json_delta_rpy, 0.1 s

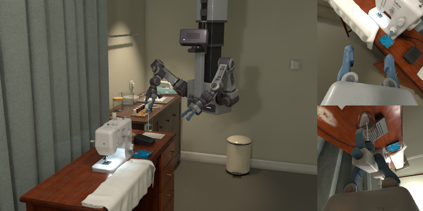R 400 -193 202, 42 10 -90, -30 95 -3, 21. L 471 246 228, 74 -26 -61, -35 -94 -3, 72. Base. Camera 1946 1761 776, -63 -75 -22, -77 64 0

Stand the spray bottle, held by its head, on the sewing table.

{"right": {"position": {"x": 0.1, "y": 0.1, "z": -13.0}, "grip": 0.00}}
